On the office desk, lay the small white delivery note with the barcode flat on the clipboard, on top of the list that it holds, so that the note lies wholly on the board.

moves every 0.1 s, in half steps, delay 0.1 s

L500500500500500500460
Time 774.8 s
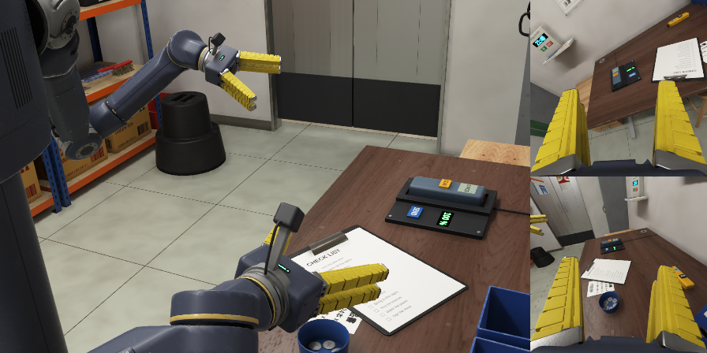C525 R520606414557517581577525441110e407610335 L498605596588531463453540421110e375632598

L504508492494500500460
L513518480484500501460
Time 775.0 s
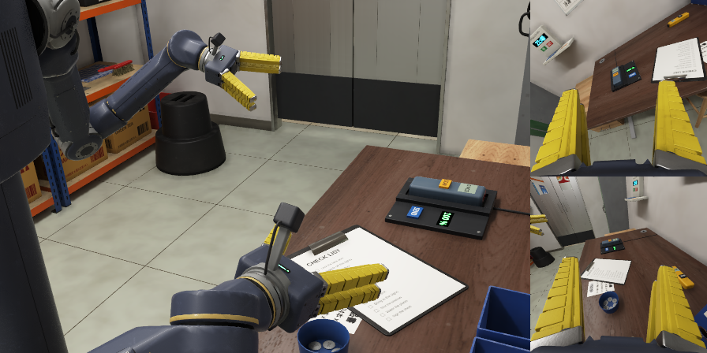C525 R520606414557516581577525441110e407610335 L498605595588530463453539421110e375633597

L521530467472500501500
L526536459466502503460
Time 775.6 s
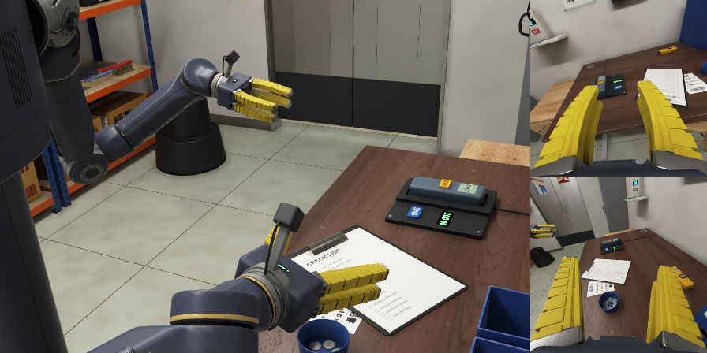C525 R520606414557516581577525441110e407610335 L506616583587517454452507413051e381643582

L500502498498500500500e462460561
L498500500e455448574
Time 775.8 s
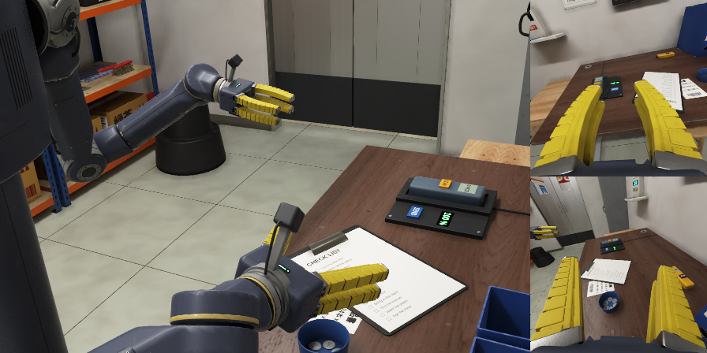C525 R520606414557516581577525441110e407610335 L506617583587517453452506413051e378639588

Le461442575
Le467438575
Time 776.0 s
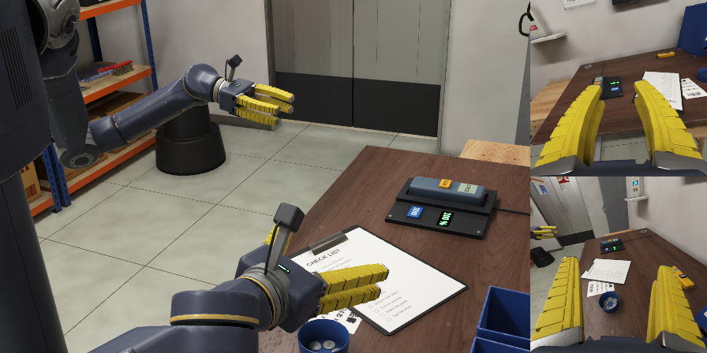C525 R520606414557516581577525441110e407610335 L506617583587517453452507413051e374633596

Le473434573
Le479430571
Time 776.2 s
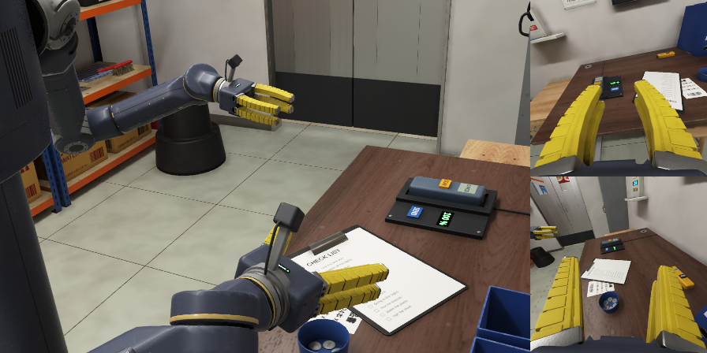C525 R520606414557516581577525441110e407610335 L506617583587517453452507413051e371626604

Le485430567
Le492428564
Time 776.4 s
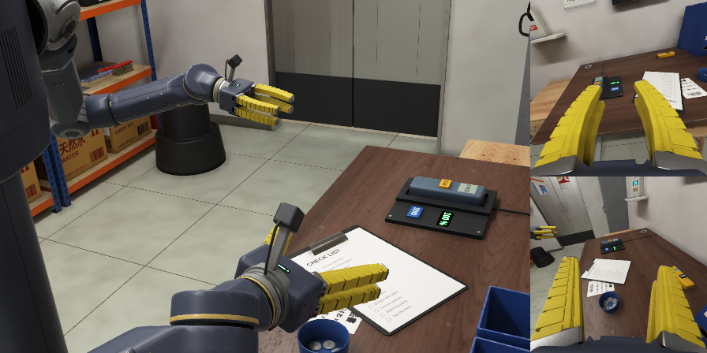C525 R520606414557516581577525441110e407610335 L506617583587517453452507413051e369618611

Le498428560
Le502430554
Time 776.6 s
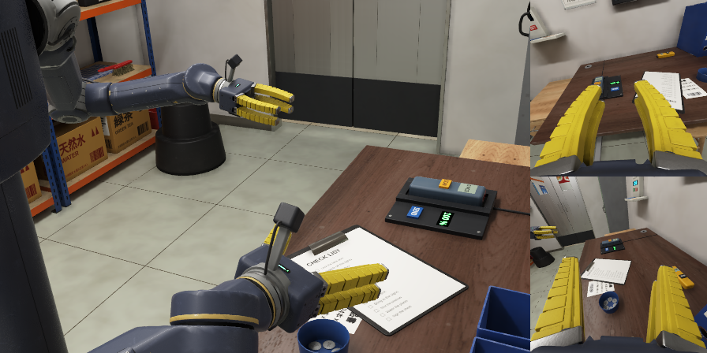C525 R520606414557516581577525441110e407610335 L506617583587517453452507413051e369610618

R500500500500500500460 Le506436546
R508506510498502502460 L507510486490500502500e513474521
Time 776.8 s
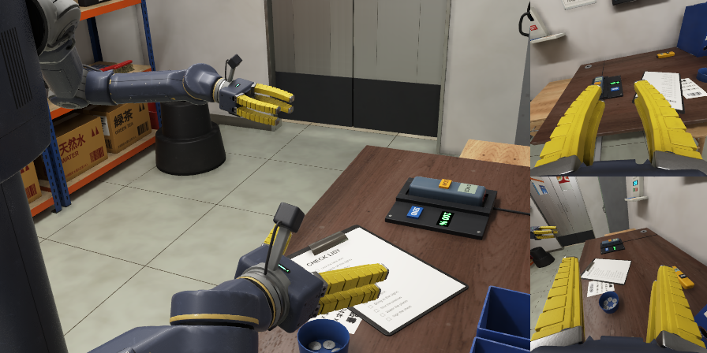C525 R520606414557516581577525441110e407610335 L506617583587517453452507413051e369603623

R517518525494504504460 L517528465474498503500e521532483
R529528539490506506500 L526540449464498507500e524566459
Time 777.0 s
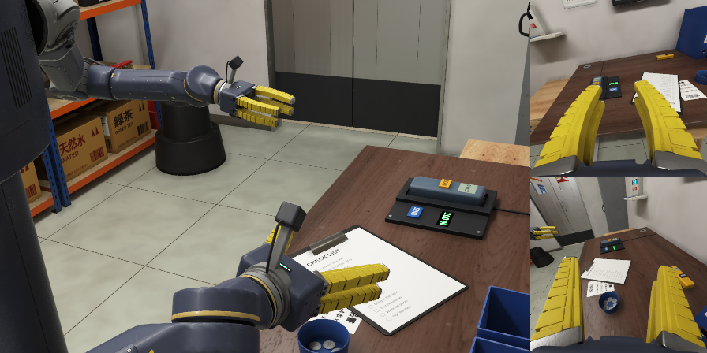C525 R521608417558519580576525439110e409610336 L508619579587514452452498412051e371606622

R534534547488508508500 L526542443462496509500
R536538553488508510460 L524540439462496511500
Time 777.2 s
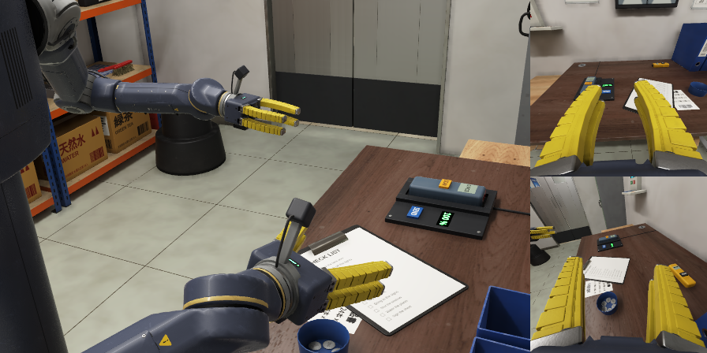C525 R525611422559523577573524437090e413610338 L511624573587510452454484413051e374613617

R536540553486508509460 L522540437464494511500
R538540554486508509500 L523540433465494513500
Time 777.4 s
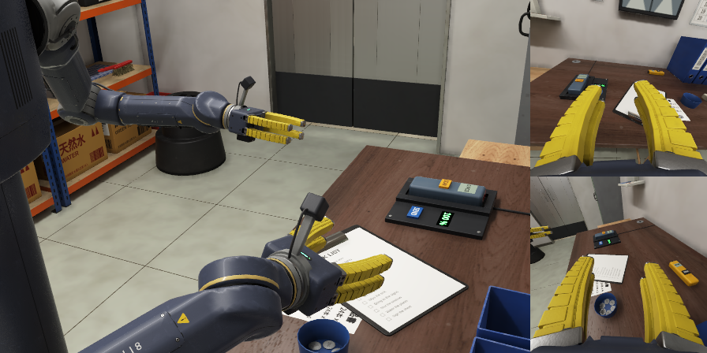C525 R529616427560529574571524434071e419609341 L513628567588506452456471415051e377619613

R538538554486508509500 L521540429465492517500
R536538553486508509500 L519538425467492521500
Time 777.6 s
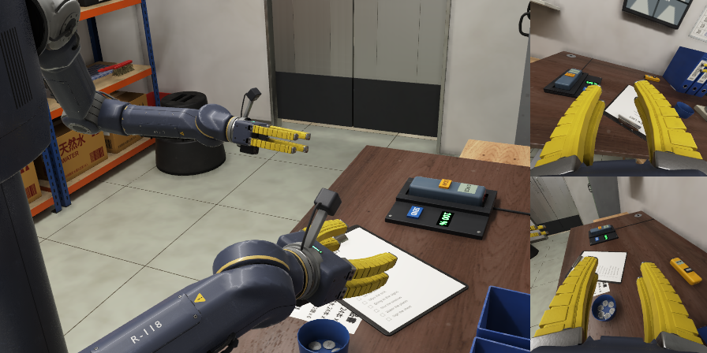C525 R533620433561534571568523431055e424609345 L516632559589505454460458418051e381621612

R536538553486510509500 L517536421469492523500
R538538554486510509500 L515534421471490525500
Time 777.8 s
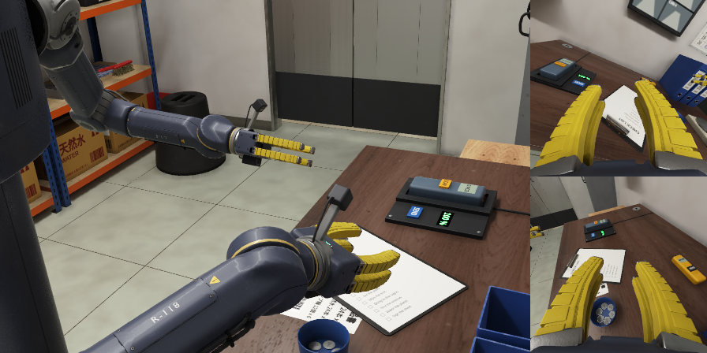C525 R537624439562540568565521427051e429610350 L518636550590507456467445423051e389618615

R538538554486508509500 L511532420475490527500
R536540553486508509500 L509532420479490529500
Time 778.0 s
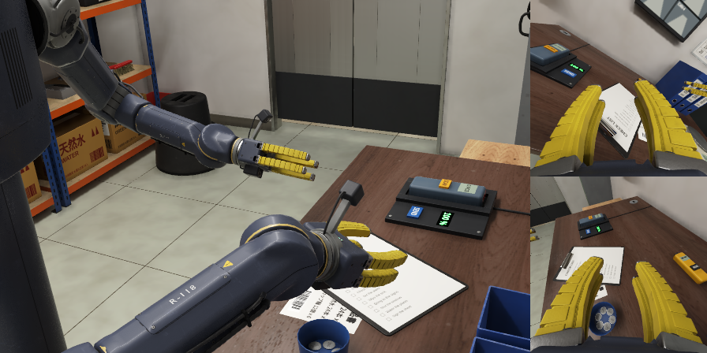C525 R541628445562545564563520425051e435611356 L519639542591511459475435428051e398615618

R536538553486510509500 L507530418481490533500
R536538553486510509500 L505526418481490533500
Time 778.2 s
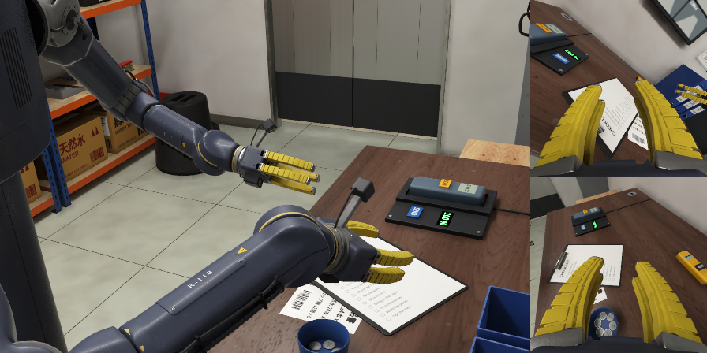C525 R545632450563550559560518422051e440612363 L520643533591518462486428432051e407616617

R536538553486508509500 L503524418483490535500
R536538553488508510500 L503524418483490535500
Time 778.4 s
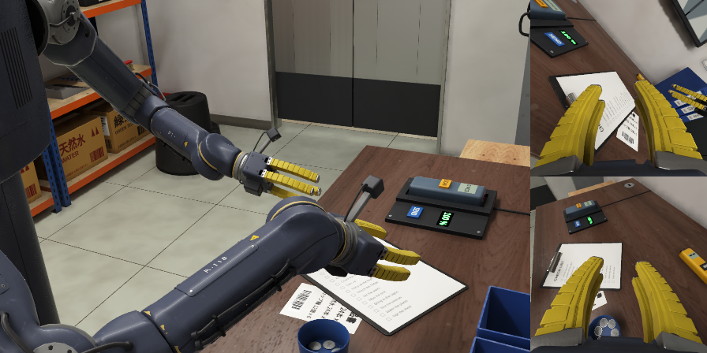C525 R549636456563555555557516419051e444612370 L520645525589527464498422437051e414618613

R536538553488510510500 L505524416483490535500
R536538553486510509500 L503524416483490533500
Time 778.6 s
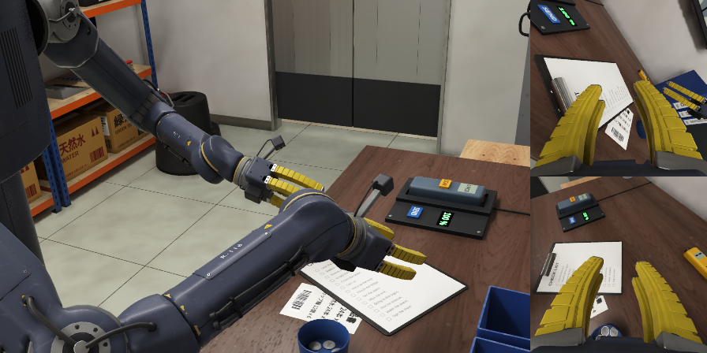C525 R553640462562560551553515417051e449612378 L521648516587535465510419443051e420623607

R536538553486508509500 L503524416483490533500
R534540551486508509500 L503526414483490535500
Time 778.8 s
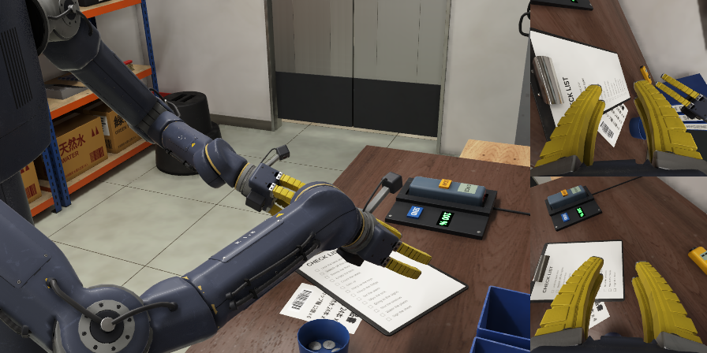C525 R557644467561564546551512415051e453610386 L521651507584543466522417449051e424628599

R534544551486508509500 L505528412483490533500
R532548549486508509500e539474582 L507528414485490531500
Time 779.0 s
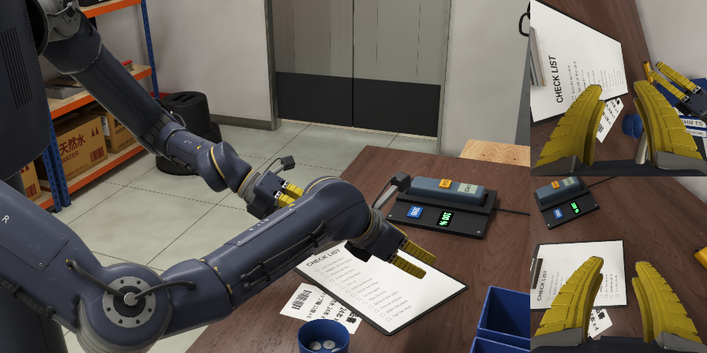C525 R560649473560569541548509413051e457609395 L522654498579551466534417455051e429633590

R530552547486510509500e541462578 L509528422487490528500
R528554541486510509500e539454580 L511530428489490526500
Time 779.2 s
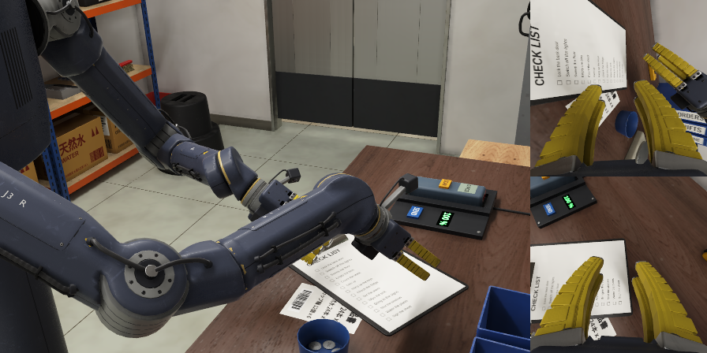C525 R564655478559573535545507411051e462605403 L523656489575557466544419460051e432637581

R526558539486508509500e535456589 L511534430489492524500
R523558531488508508500e524462593 L513534434491492520500
